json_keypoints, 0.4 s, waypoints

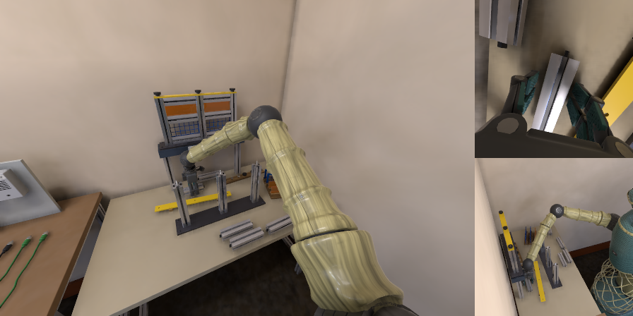R 911 -201 25, 10 -2 -99, -99 12 -11, 64. Base. Head -31 30. Camera 128 -47 678, 74 -44 -50, -51 -86 0
{"arm": {"points": [897.9, -198.7, 144.6, 951.8, -206.0, 29.7, 869.2, -195.7, 20.8]}, "base": [0.0, 0.0, 0.000], "head": [-0.540, 0.523]}

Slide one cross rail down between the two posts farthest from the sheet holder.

{"arm": {"points": [897.9, -199.0, 144.3, 933.8, -204.0, 27.6, 887.8, -198.3, 22.5]}}
